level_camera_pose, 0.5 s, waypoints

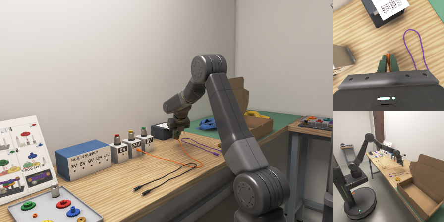R 36 418 1320, -15 88 45, 95 0 32, 10. Base. Camera 476, -1 20 98, 100 4 0
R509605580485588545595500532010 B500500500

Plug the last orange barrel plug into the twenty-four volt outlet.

R474594546472586543584500554000
